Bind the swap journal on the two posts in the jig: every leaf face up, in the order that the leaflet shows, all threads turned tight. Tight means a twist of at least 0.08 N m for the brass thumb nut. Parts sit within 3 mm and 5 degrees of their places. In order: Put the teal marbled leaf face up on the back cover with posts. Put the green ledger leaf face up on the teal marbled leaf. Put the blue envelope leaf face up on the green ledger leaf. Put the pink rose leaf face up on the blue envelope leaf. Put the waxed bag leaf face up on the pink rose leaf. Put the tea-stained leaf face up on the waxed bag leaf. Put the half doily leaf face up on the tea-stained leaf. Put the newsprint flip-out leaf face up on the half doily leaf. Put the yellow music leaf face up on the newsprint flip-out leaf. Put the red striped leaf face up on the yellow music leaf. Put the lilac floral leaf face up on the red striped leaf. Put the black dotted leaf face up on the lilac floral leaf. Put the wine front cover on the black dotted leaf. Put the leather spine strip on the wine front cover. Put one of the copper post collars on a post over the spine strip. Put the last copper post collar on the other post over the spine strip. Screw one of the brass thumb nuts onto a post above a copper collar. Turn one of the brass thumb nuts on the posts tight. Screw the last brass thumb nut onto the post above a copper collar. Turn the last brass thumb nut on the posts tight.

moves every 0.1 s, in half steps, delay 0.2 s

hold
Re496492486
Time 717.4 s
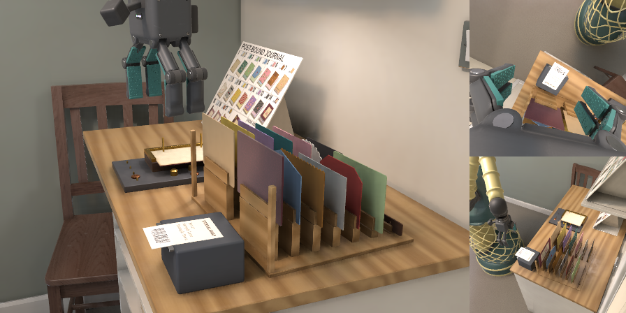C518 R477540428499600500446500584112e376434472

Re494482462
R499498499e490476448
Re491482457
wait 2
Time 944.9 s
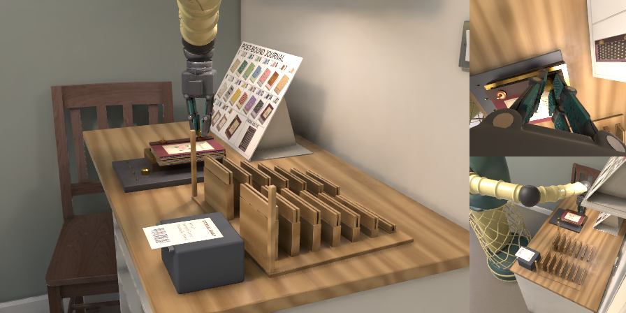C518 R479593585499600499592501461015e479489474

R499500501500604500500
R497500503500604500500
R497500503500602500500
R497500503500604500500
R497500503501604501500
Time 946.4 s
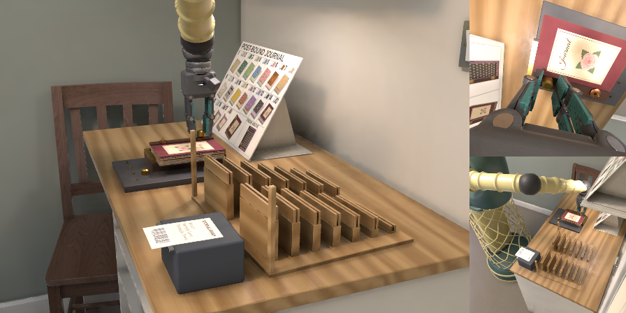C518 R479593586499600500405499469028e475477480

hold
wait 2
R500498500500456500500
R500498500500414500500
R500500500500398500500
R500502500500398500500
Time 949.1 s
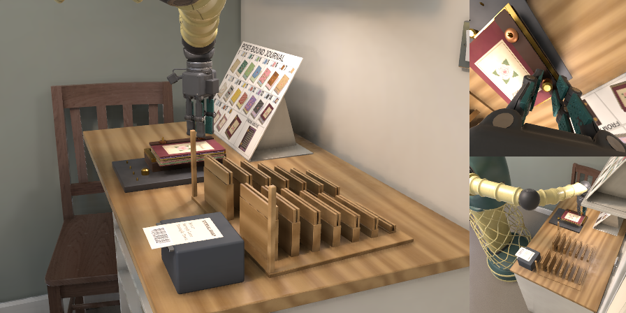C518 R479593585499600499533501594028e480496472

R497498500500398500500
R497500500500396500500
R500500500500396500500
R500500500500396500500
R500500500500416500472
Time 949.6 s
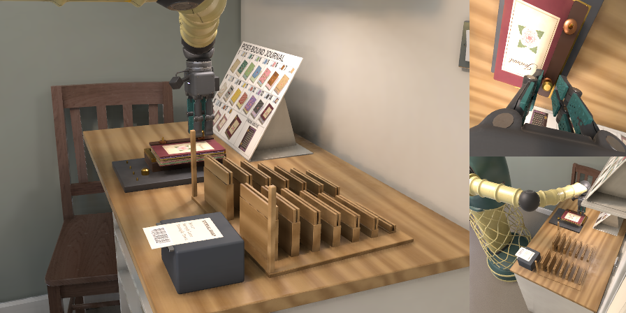C518 R479593585499600499434500575028e480497471

R500500500500454500500
R500498500500484500500
hold
hold
hold
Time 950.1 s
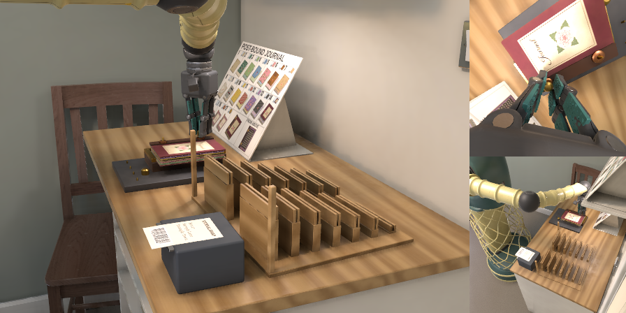C518 R479593585499600499410499543015e480498471

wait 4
R499496501
hold
hold
R499498501501542501500
R499498501501584501500
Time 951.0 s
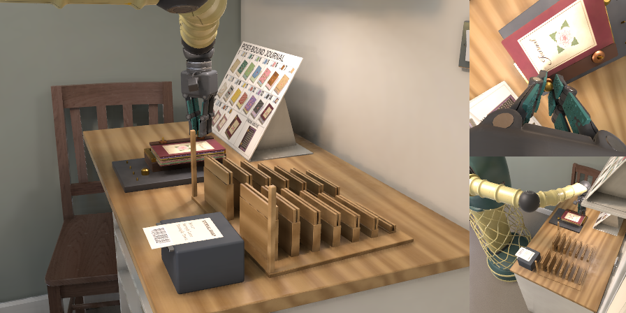C518 R479593585499600499410500543015e480498471

R499498501500602500500
R499498501500604500500
R499498501500604500500
R499498501500604500500
R499498501500602500500
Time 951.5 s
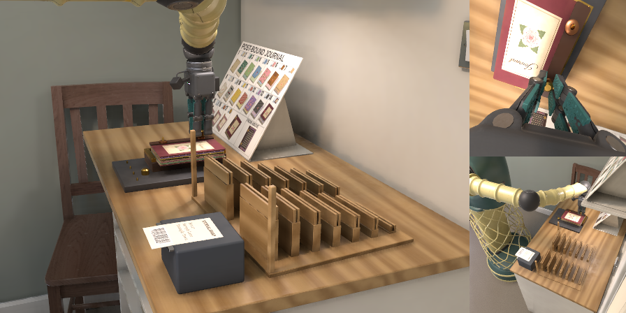C518 R479593585499600499475501597015e480496472

R499498501500604500500
R499498501500606500500
R499498501500604500500
R499498501501604501500
R499498501501604501500
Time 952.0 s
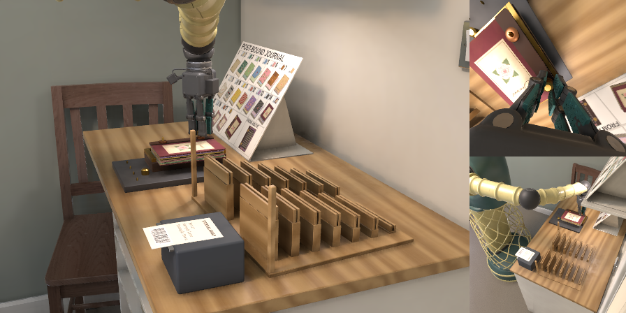C518 R479593585499600499565502576015e480494473

R499498501501604501500
R499498501500604500500
R499498501500604500500
R499498501500602500500
R499498501501604501500
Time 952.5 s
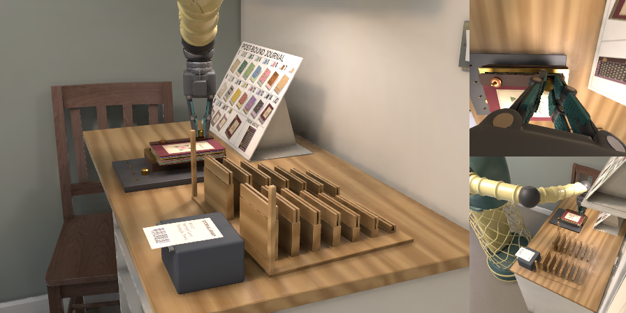C518 R479593585499600499600501491015e479491474

R499496501501606501500
R497496503500604503500
R497498503499604501500
R497498503500604500500
R497498503500604500500
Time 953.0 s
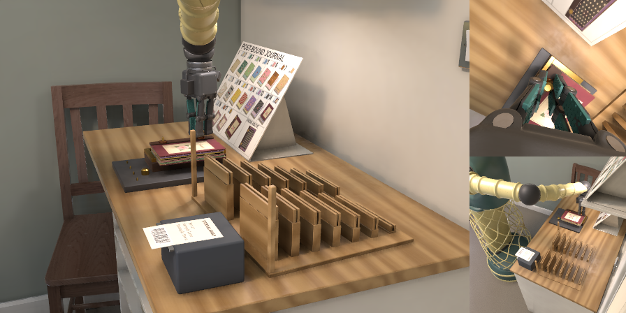C518 R479593585498600499549500413015e479487475

R499498501501604501500
R497498500501604501500
R496498502500604500500
R497496503500604500500
R497496503500604500500
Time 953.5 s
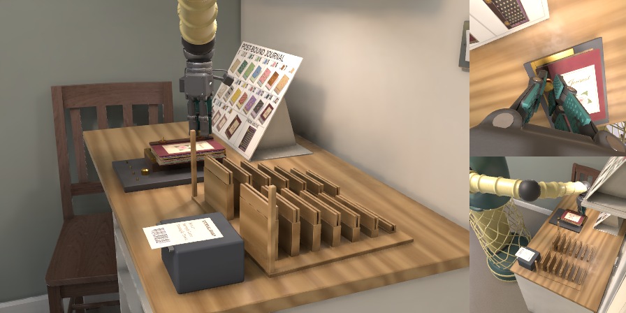C518 R479593585499600500457499410015e477482477

R497498503501604501500
R499498501501586501513
R499498501501550501500
R499498501499518501500
hold
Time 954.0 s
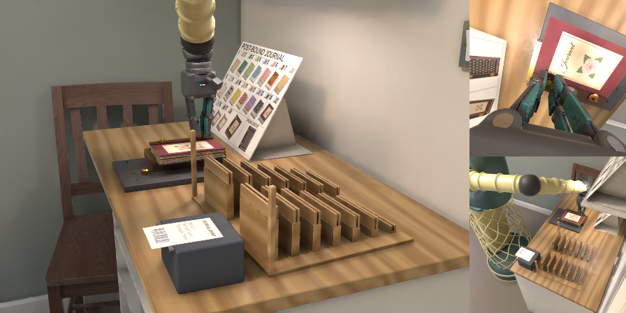C518 R479593585499600500406499466026e475477479

hold
hold
hold
hold
hold
hold
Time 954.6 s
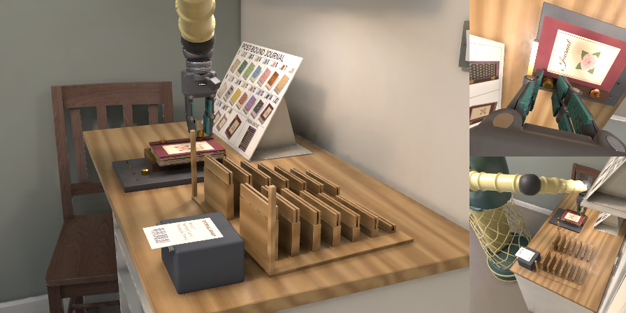C518 R479593585499600499405499468028e475478480

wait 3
R500500500500458500500
R501498499503414500500
R501498499503398500500
R500496500500398500500
R499498501500398500500
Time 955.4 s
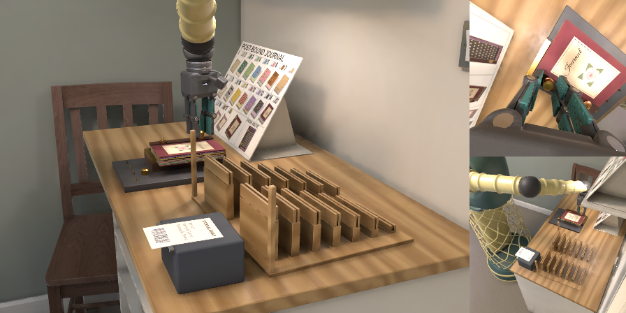C518 R479592585499600500432499426028e477481477

R499500501500396500500
R501500499500396500500
R501498499501398499500
R499500499501398499500
R497500500500396500500
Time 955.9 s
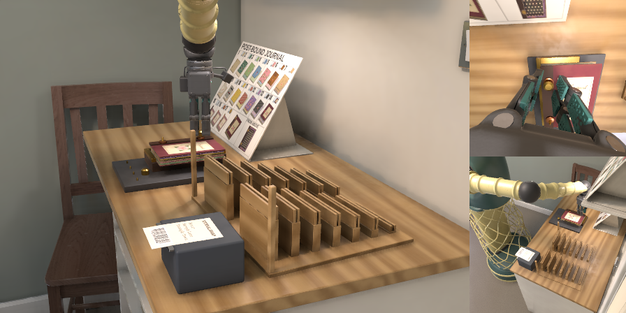C518 R479592585499600500531500405028e479486475

R500500500500396500500
R500500500500398500500
R500500500500396500500
R500500500500398500500
R500500500500398500500
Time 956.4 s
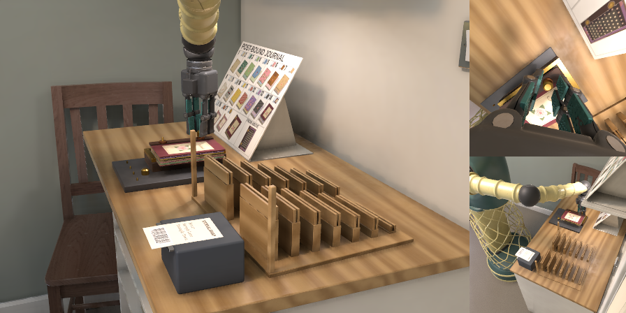C518 R479592585498600499593501462028e479490473

R500500500500398500500
R500500500500398500500
R500500500500396500500
R500500500501398501500
R500500500501396501500
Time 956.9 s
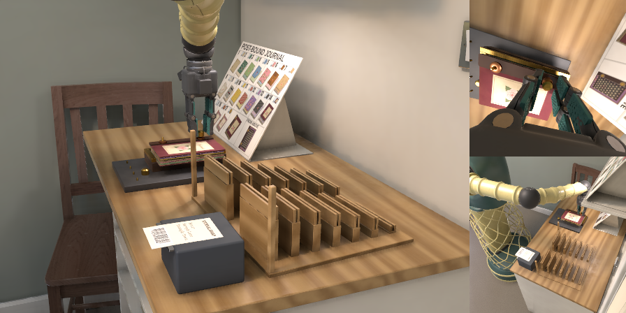C518 R479592585499600499584502554028e480493472

R500500500500396500500
R500498500501396499500
R499498501501398499500
R499500499500398500500
R499502499500398500500
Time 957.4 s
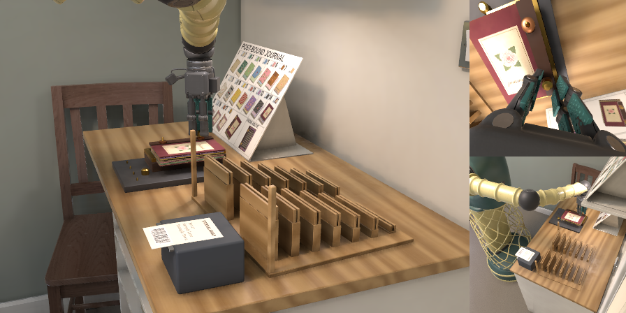C518 R479592585499600500503500600028e480496471

R500500500500396500500
R500500500500396500500
R500500500500398500500
R500500500500414500472
R499498501501452499500
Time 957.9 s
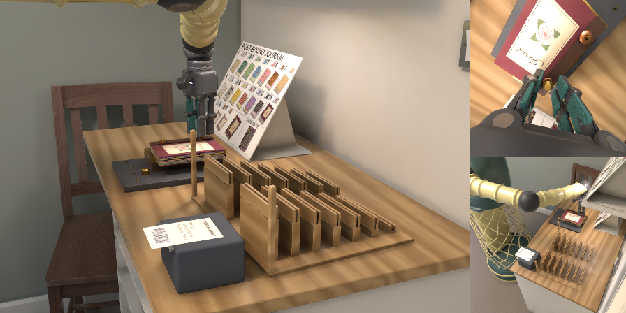C518 R479592585499600499420499560028e481498471

R499498501501484499500
R500500500500496500500
hold
hold
hold
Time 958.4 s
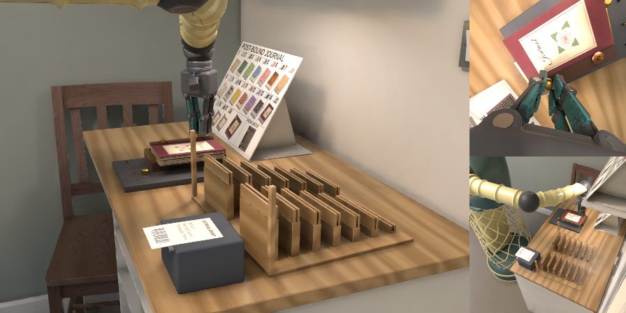C518 R479592585499600500409499541015e481498471

hold
R500500500500544500500
R500502500500586500500
R500502500500602500500
R499504501500602500500
R499504501500602500500
R500504500500604500500
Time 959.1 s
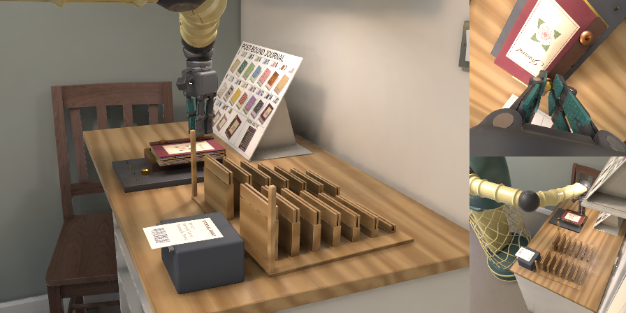C518 R479592585499600500448500585015e480497471

R500504500499604501500
R500504500499602501500
R499504501500602500500
R499504501500604500500
R499504501500604500500
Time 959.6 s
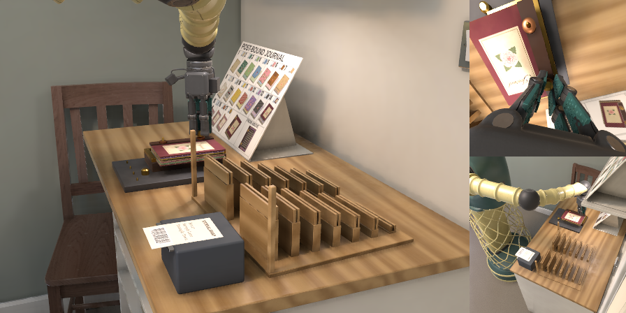C518 R479592585499600499540501592015e480495472

R499504501500604500500
R499504501500604500500
R499504501500604500500
R499504501500602500500
R499504501500602500500
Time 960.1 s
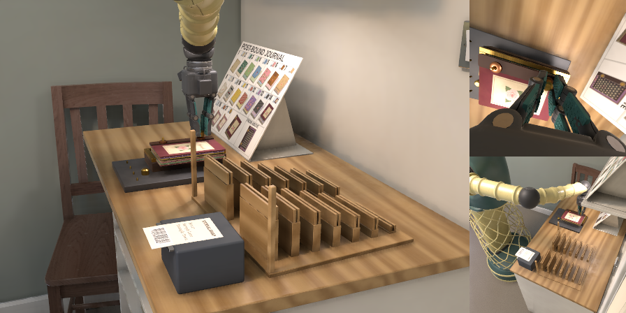C518 R479592585499600499598501519015e480492473

R499504501500604500500
R499504501500602500500
R499504501500604500500
R499504501501602501500
R499504501501604501500
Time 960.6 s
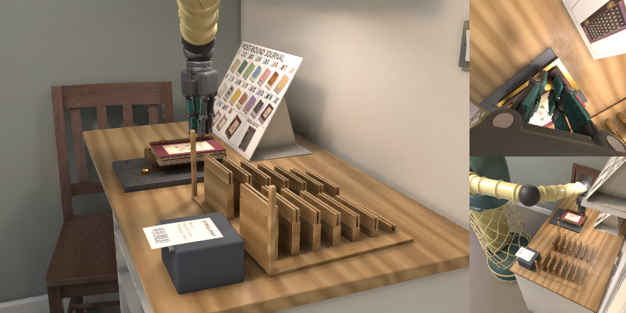C518 R479592585499600499566500425015e479488474

R499504501499606501500
R499502501499604501500
R497502503500606500500
R499502501500604500500
R499502501500604500500
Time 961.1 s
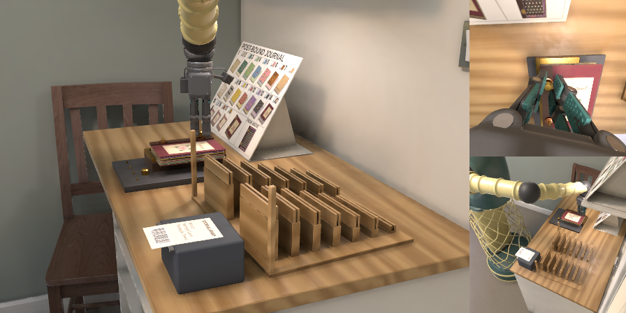C518 R479593585498600500485499401016e478484476

R497502503500604500500
R497500503500604500500
R497500503500586500500
R499500501500550500500
R499500501500520500500
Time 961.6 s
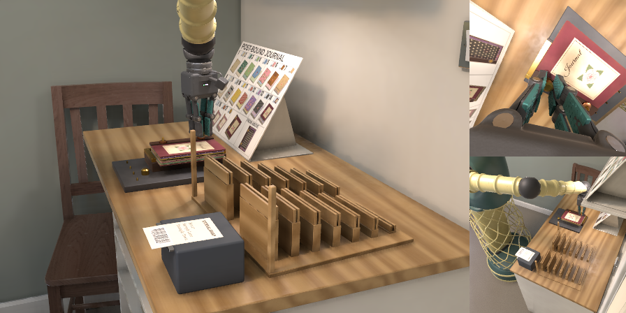C518 R479593585499600500411499454015e476479478

hold
hold
R497500503500500500517
hold
hold
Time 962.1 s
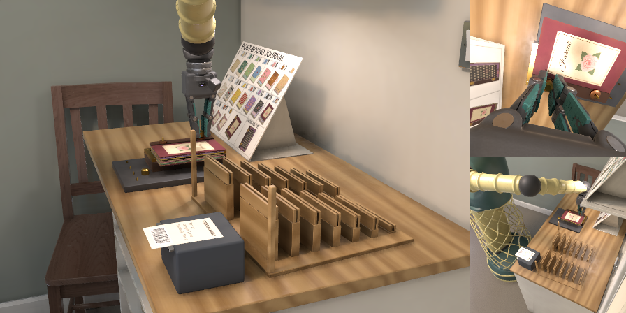C518 R479593585499600500405499468015e476478479

hold
R501496499
R500476497
R496454496500494500500
R472456475500468500500
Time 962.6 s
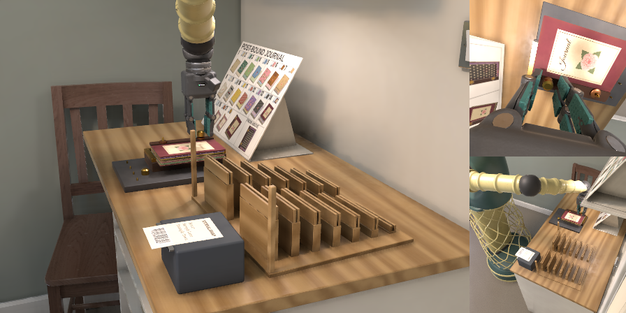C518 R479592585499600499405499468032e476477479

R442474448500438500497
R423492430500420500500
R418502426499414501500
R417514425499410501500
R417520428499412501500
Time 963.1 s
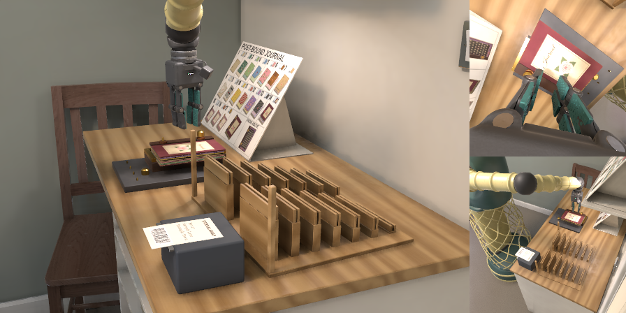C518 R467585574500600500429500429029e479469467

R420526430499416501500
R429528436499424501500
R445526450499442501500
R464518468499462501500
R481510483499480501500
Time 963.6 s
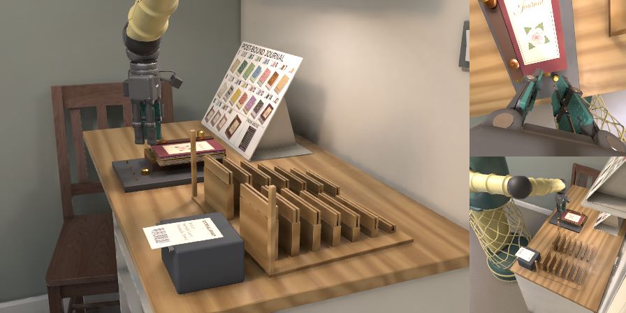C518 R445591554499600500501500400029e482469459

hold
hold
hold
hold
hold
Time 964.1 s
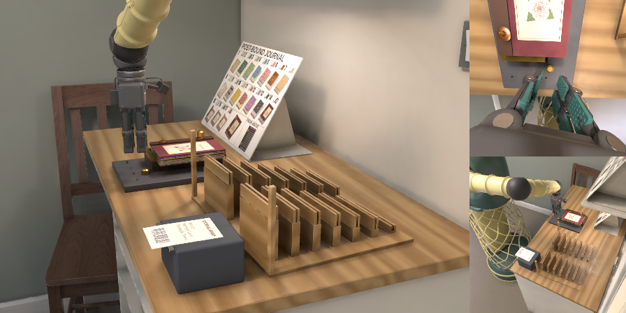C518 R443592552498600499510499401029e483469459

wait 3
R499522501
R499542501
R500556500
R501554501
R499544499
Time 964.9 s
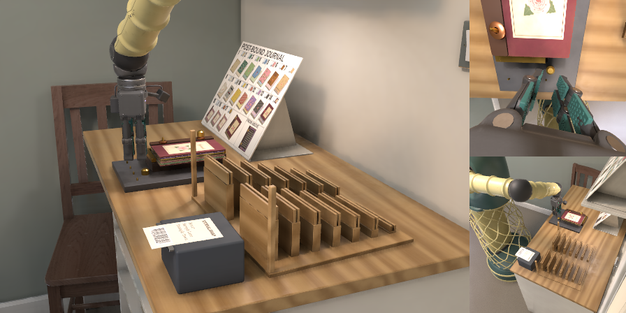C518 R443600552498600499510499401029e483474461

R499530499
R500514500
hold
hold
R500500500500500500482
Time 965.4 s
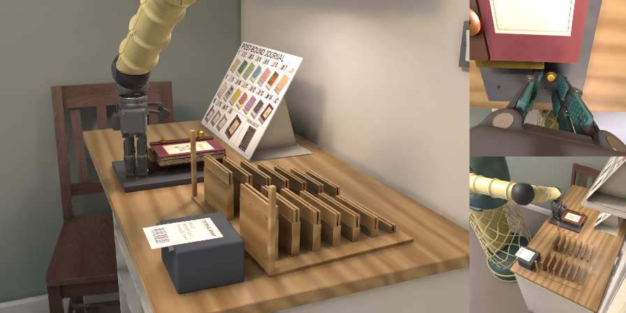C518 R443607552498600499510499401029e483479463

hold
hold
hold
hold
R500500500499500499492
hold
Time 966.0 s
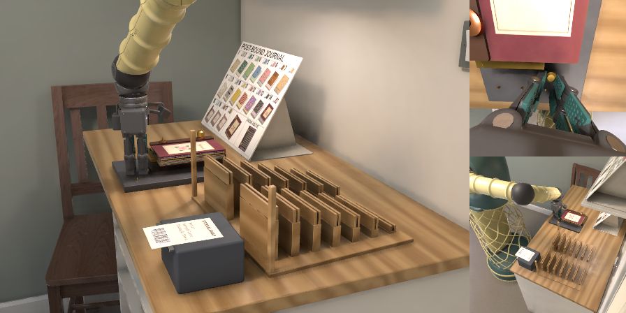C518 R443607552498600499510499401018e483479463

R500500500500500500500
hold
hold
R499474501
R499446501
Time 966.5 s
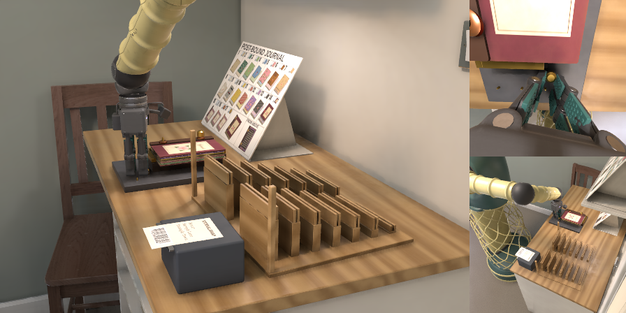C518 R443607552499600499510499401018e483479463

R500422500
R500418500500492500500
R505438510499458501500
R508466518499422501500
R511490524499404501500
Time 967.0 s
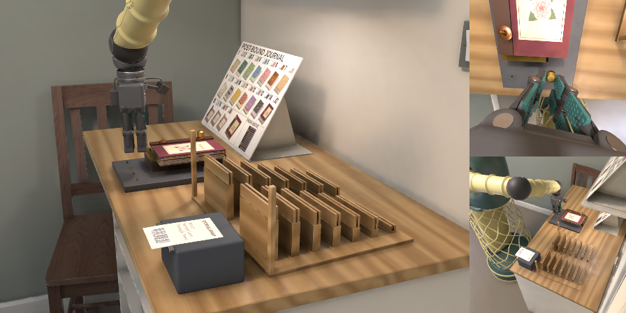C518 R443589553499600499523499403018e482468459

R512496522500402500500
R510498522500402500500
R510498522501404499500
R510498522501404499500e503520503
R512498522500402500500
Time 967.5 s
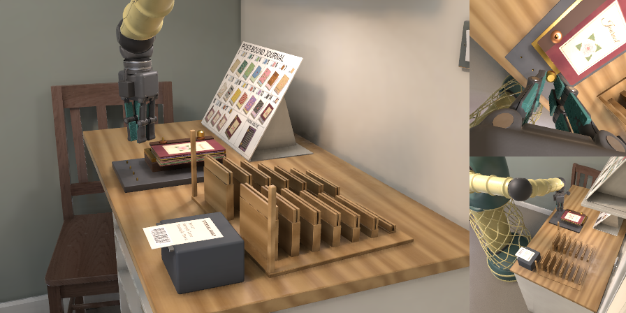C518 R446588559499600498590500457018e482472461

R511498521500402500500
R508496521500404500500
R510496522500404500500
R510498522500402500500
R510500522500402500500
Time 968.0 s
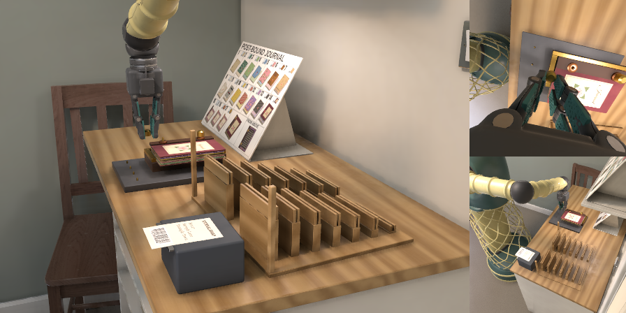C518 R449587565499600499590501545018e483477463

R509498519500402500500
R509496519500402500500
R511496521500402500500
R511498521500402500500
R512498519500404500500
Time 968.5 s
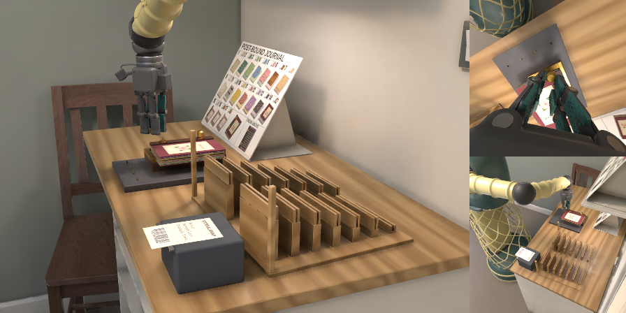C518 R452587571500600499519501598018e482480465

R511498518500402500500
R512496519500402500500
R511496521500402500500
R511496521500404500500e499522507
R509498519500406500500e498518509
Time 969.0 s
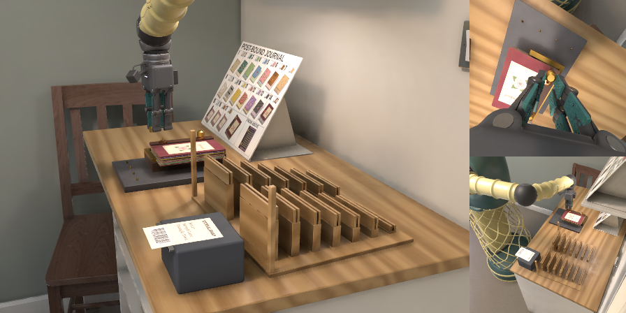C518 R455586576499600499434500575018e482484467

R508498518500414500500e496510510
R508496515501434499500e498510509
R505498510501458499500e499504504
R503500503500478500500e500502500
hold
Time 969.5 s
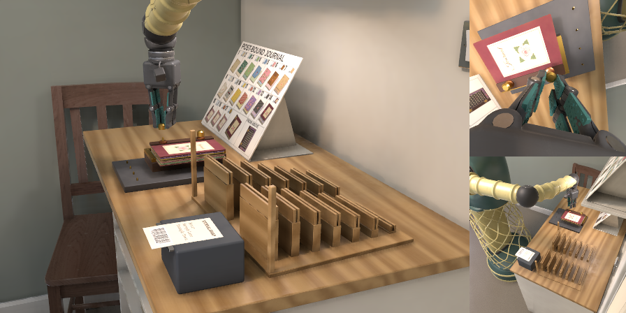C518 R457585580500600499401500515018e481488469

R500500500
hold
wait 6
R500502500
R496512502
R494522503
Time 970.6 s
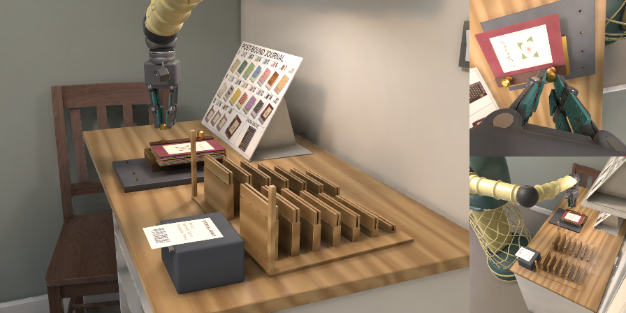C518 R457586580499600499401499514018e481488470

R494524503500498500500
R497520503
R499516501
R499514499
hold
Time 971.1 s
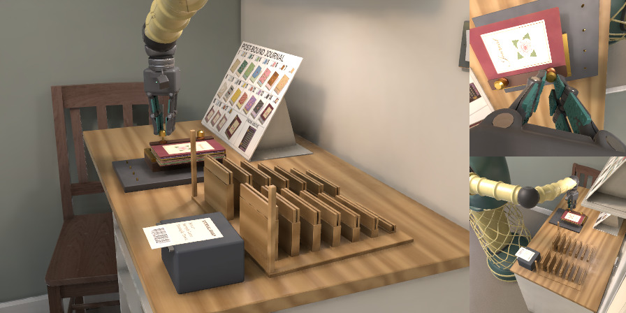C518 R456591581499600499401499513018e480491471

hold
R506502497500544500500
R512502495500586500500
R515502492500604500500
R512502489500606500500
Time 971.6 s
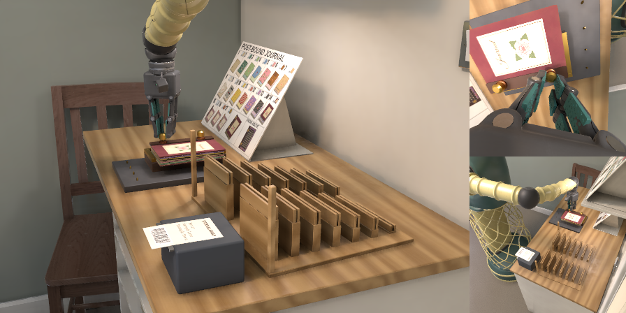C518 R457592581499600499406499534018e481491470

R511502488500604500500
R508502485500604500500
R505502486499604499500
R501502484499604499500
R498502485500602500500
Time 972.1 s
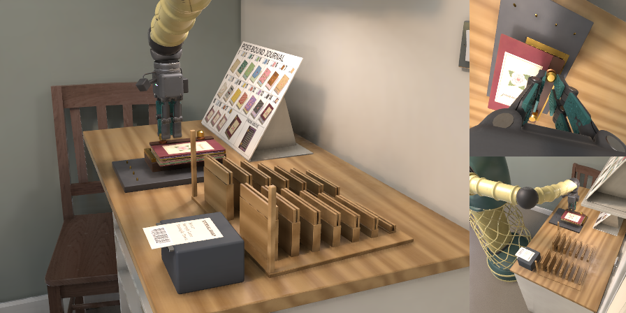C518 R460592577499600500474500597018e482489468

R495502485500600500500
R494502486499600501500
R489502488499600501500
R487502491497602500500
R485502492497600500500
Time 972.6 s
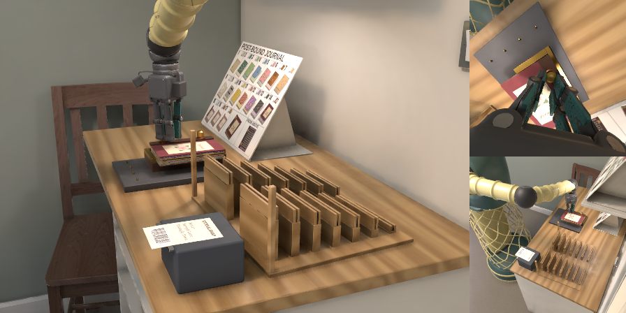C518 R459592573498600500563501578018e482485466

R484502497499600501500
R484502499500600500500
R485502502500598500500
R483502504499600501500
R485502508499600501500
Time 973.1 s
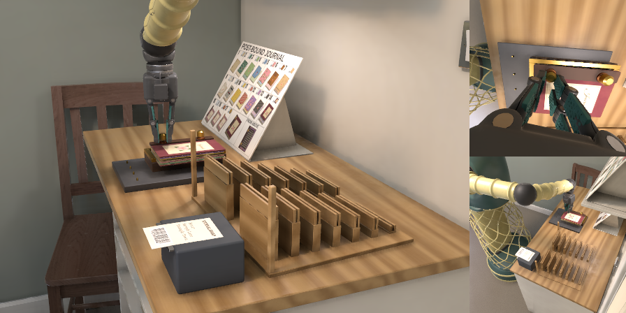C518 R455592572499600499600501496018e481481467

R485502511500598500500
R486502512501600501500
R489502515501604501500
R491502516500604500500
R494502519500604500500
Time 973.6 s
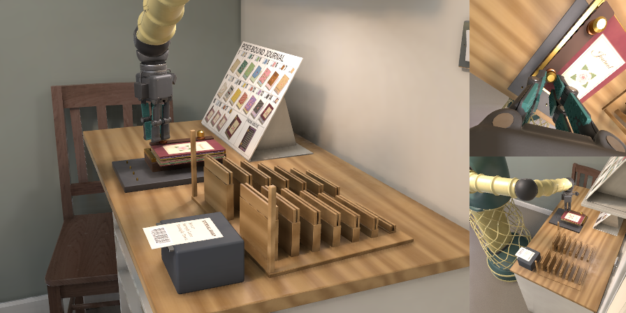C518 R452592574499600499556500417018e479477472

R497502519501604501500
R500502518501606501500
R502502518500608500500
R507502517500610500500e483476525
R508502515500602500510
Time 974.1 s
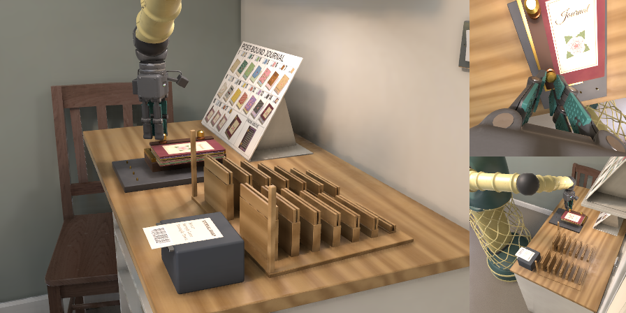C518 R451592578499600499462499408018e476473478

R505502510500566500500
R502502504500528500500
hold
hold
hold
